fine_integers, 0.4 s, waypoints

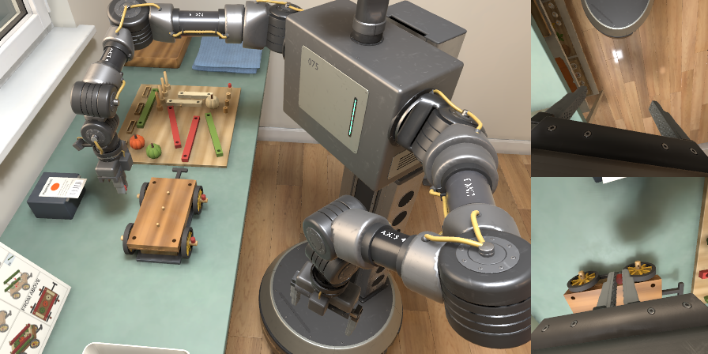R 568 -302 897, 0 0 -100, -59 -80 0, 12. L 364 298 940, 0 0 -100, -41 91 0, 110. Base. Camera 684 581 1761, -38 -58 -72, -83 55 0
56789,-30158,89727,-29830,9809,45,1152,36449,29823,93979,-6515,30718,-48,11000,0,0,0

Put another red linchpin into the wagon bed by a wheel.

61552,-21920,88925,-29735,10204,24,36,36431,29822,94000,-6515,30719,-60,11000,-2,0,11
